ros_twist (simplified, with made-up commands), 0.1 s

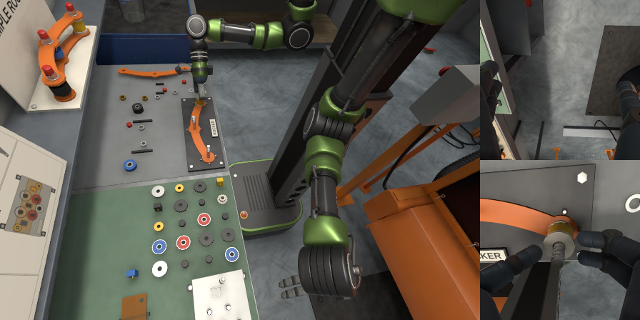R 358 -174 56, 2 5 -100, 3 -100 -5, 35, tips 0 -27 129, 12 25 131, -12 25 131. L 161 540 96, 3 8 -100, -100 7 -2, 126, tips 0 75 145, 12 -74 147, -12 -74 147. Base. Camera 417 519 702, -21 -49 -84, -97 20 12

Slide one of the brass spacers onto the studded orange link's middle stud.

right_twist: {linear: {x: 0.093, y: -0.026, z: 0.070}, angular: {x: 0.00, y: 0.01, z: 0.09}}
right_gripper: {position: 0.030}
right_thumb: {thumb_x: 0.000, thumb_y: 0.011, thumb_z: -0.005}
right_index: {index_x: 0.000, index_y: -0.011, index_z: -0.005}
right_middle: {middle_x: 0.000, middle_y: -0.010, middle_z: -0.005}
left_twist: {linear: {x: 0.000, y: 0.000, z: 0.000}, angular: {x: 0.00, y: 0.00, z: 0.00}}
left_gripper: {position: 0.126}
left_thumb: {thumb_x: 0.000, thumb_y: 0.000, thumb_z: 0.000}
left_index: {index_x: 0.000, index_y: 0.000, index_z: 0.000}
left_middle: {middle_x: 0.000, middle_y: 0.000, middle_z: 0.000}
cmd_vel: {linear: {x: 0.000, y: 0.000}, angular: {z: 0.00}}
